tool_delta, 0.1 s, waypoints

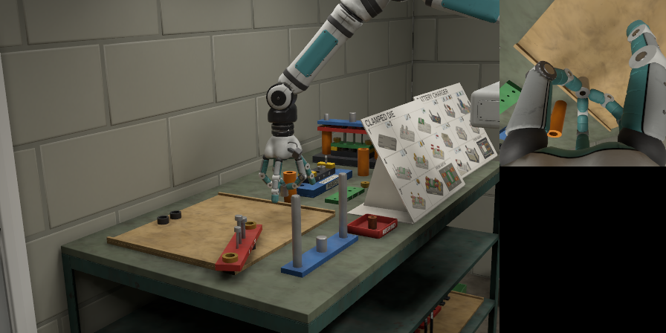R 74 461 1642, 0 100 0, -81 -1 58, 17, tips 0 -16 131, 90 -29 144, 10 13 132, -10 13 131, -96 -31 142. Base. Camera 544, -1 23 97, 100 4 0

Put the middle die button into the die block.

R490503475500500501485t500518483i499501500m490484485r510485486l503501501 B500500500
